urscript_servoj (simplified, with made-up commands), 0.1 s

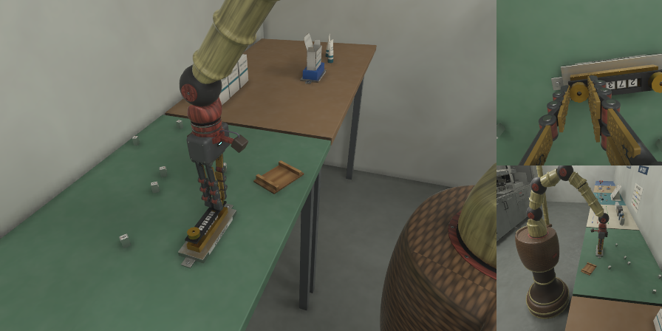R joints -18 19 35 88 0 38 1, 570 182 69, -1 0 -100, -30 95 0, 25. Torso joints 263. Base. Camera 5 574 618, 62 -54 -57, -69 -72 -7
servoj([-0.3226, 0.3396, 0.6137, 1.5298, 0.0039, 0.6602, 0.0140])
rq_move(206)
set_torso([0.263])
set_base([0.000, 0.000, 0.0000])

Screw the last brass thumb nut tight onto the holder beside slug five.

servoj([-0.3221, 0.3409, 0.6134, 1.5301, 0.0078, 0.6582, 0.5602])
rq_move(219)
